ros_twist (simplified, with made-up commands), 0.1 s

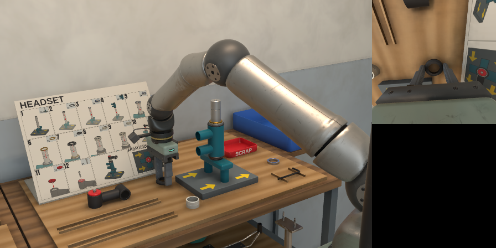R 673 107 29, 0 0 -100, 100 0 0, 47. Camera -395 664 581, 82 -49 -30, -52 -85 -3

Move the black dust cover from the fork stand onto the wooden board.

twist: {linear: {x: 0.001, y: 0.001, z: -0.010}, angular: {x: 0.00, y: 0.00, z: 0.00}}
gripper: {position: 0.036}
